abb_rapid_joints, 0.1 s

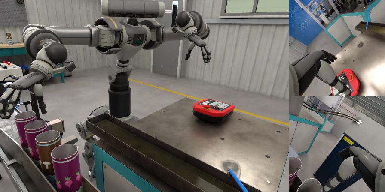R joints 99 102 -86 97 38 -64 89, 481 -712 303, 21 -24 -95, 24 -93 28, 81, tips 13 -10 103, 18 89 104, 3 90 105, -11 90 102, -24 88 86. L joints 114 22 -79 108 61 -97 81, 608 -18 383, 0 0 -100, -100 0 0, 81, tips 13 10 103, 18 -89 104, 3 -90 105, -11 -90 102, -24 -88 86. Torso joints 195. Camera 1018 -842 530, -62 70 -35, 74 67 2
T_ROB_R: MoveAbsJ [98.7,102.1,-86.3,97.0,38.3,-63.8,88.7], vmax, fine, tool0;
T_ROB_R: g_MoveTo 80.6;
T_ROB_R: Set_thumb [12.6,-10.4,103.3];
T_ROB_R: Set_index [17.7,89.0,104.3];
T_ROB_R: Set_middle [3.3,89.6,105.3];
T_ROB_R: Set_ring [-10.5,89.9,102.2];
T_ROB_R: Set_little [-23.6,87.9,85.7];
T_ROB_L: MoveAbsJ [113.7,22.3,-79.1,108.2,60.6,-96.6,81.2], vmax, fine, tool0;
T_ROB_L: g_MoveTo 80.6;
T_ROB_L: Set_thumb [12.7,10.3,103.3];
T_ROB_L: Set_index [17.7,-89.0,104.3];
T_ROB_L: Set_middle [3.4,-89.5,105.2];
T_ROB_L: Set_ring [-10.5,-90.1,102.1];
T_ROB_L: Set_little [-23.6,-87.9,85.7];
Set_torso [194.5];

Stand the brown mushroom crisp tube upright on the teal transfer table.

T_ROB_R: MoveAbsJ [105.7,97.4,-89.8,92.8,47.2,-72.5,81.3], vmax, fine, tool0;
T_ROB_R: Set_thumb [12.5,-10.3,103.3];
T_ROB_R: Set_index [17.8,89.0,104.3];
T_ROB_R: Set_ring [-10.6,89.9,102.2];
T_ROB_L: MoveAbsJ [113.5,22.4,-79.2,108.2,60.6,-96.5,81.2], vmax, fine, tool0;
